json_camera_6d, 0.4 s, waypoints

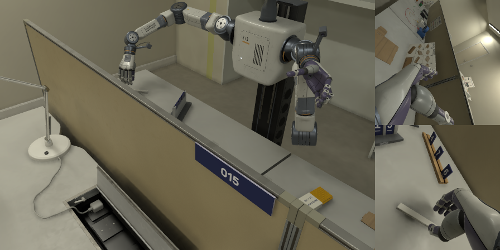R -305 -242 1773, 0 82 57, -17 56 -81, 31, tips 15 24 124, 21 70 125, 4 70 126, -12 70 122, -28 72 109. L 340 -113 929, -71 38 -60, -68 -61 41, 96, tips 15 12 123, 21 -106 124, 4 -106 125, -13 -107 122, -28 -104 102. Base. Camera 1626, 1 -82 -57
{"right": {"position": [-0.305, -0.242, 1.773], "rotation": [0.985, 0.099, -0.140, -0.172, 0.557, -0.812], "gripper": 0.031, "thumb": [0.015, 0.024, 0.124], "index": [0.021, 0.070, 0.125], "middle": [0.004, 0.070, 0.126], "ring": [-0.012, 0.070, 0.122], "little": [-0.028, 0.072, 0.109]}, "left": {"position": [0.340, -0.113, 0.929], "rotation": [0.209, -0.695, -0.688, -0.677, -0.611, 0.411], "gripper": 0.096, "thumb": [0.015, 0.012, 0.123], "index": [0.021, -0.106, 0.124], "middle": [0.004, -0.106, 0.125], "ring": [-0.013, -0.107, 0.122], "little": [-0.028, -0.104, 0.102]}, "base": [0.000, 0.000, 0.000]}

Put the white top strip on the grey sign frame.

{"right": {"position": [-0.305, -0.198, 1.803], "rotation": [0.985, 0.105, -0.137, -0.172, 0.558, -0.812], "gripper": 0.031, "thumb": [0.016, 0.025, 0.124], "index": [0.021, 0.070, 0.125], "middle": [0.004, 0.070, 0.126], "ring": [-0.012, 0.070, 0.122], "little": [-0.028, 0.072, 0.109]}, "left": {"position": [0.340, -0.113, 0.928], "rotation": [0.209, -0.695, -0.688, -0.677, -0.611, 0.411], "gripper": 0.096, "thumb": [0.015, 0.012, 0.123], "index": [0.021, -0.106, 0.124], "middle": [0.004, -0.106, 0.125], "ring": [-0.013, -0.107, 0.122], "little": [-0.028, -0.104, 0.102]}, "base": [0.000, 0.000, 0.000]}
